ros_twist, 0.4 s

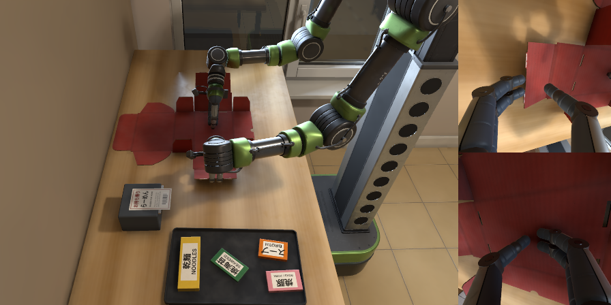R 550 -17 20, 8 34 -94, 0 -94 -34, 10, tips 0 -16 146, 12 12 145, -12 11 144. L 549 259 68, 1 -27 -96, 0 -96 27, 30, tips 0 24 145, 12 -24 147, -12 -23 147. Base. Camera 575 1018 928, -6 -69 -72, -100 5 3

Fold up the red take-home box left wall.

right_twist: {linear: {x: 0.000, y: 0.001, z: 0.000}, angular: {x: 0.00, y: 0.00, z: 0.00}}
right_gripper: {position: 0.034}
right_thumb: {thumb_x: 0.000, thumb_y: 0.000, thumb_z: 0.000}
right_index: {index_x: 0.000, index_y: 0.005, index_z: 0.001}
right_middle: {middle_x: 0.000, middle_y: 0.009, middle_z: 0.000}
left_twist: {linear: {x: -0.001, y: -0.049, z: -0.077}, angular: {x: -0.10, y: -0.06, z: 0.03}}
left_gripper: {position: 0.031}
left_thumb: {thumb_x: 0.000, thumb_y: 0.000, thumb_z: 0.000}
left_index: {index_x: 0.000, index_y: 0.000, index_z: 0.000}
left_middle: {middle_x: 0.000, middle_y: 0.000, middle_z: 0.000}
cmd_vel: {linear: {x: 0.000, y: 0.000}, angular: {z: 0.000}}
